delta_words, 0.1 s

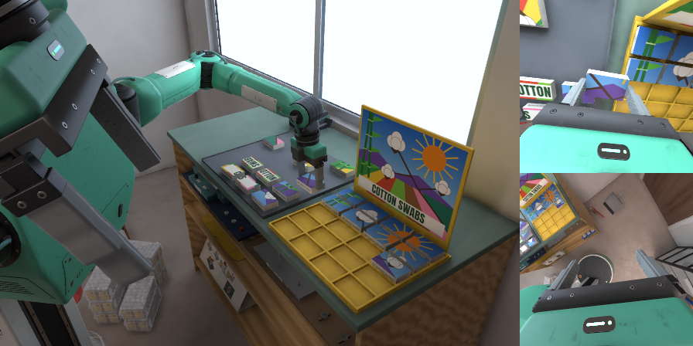R -95 153 225, 37 92 13, 15 8 -98, 110. L 119 598 957, 8 100 -1, 49 -5 -87, 74. Base. Camera 673, -2 51 86, 100 5 0

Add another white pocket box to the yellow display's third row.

R right 0 tipaway 0 L right 25 near 52 tipnear 1 tipright 1 close 2 B500500500
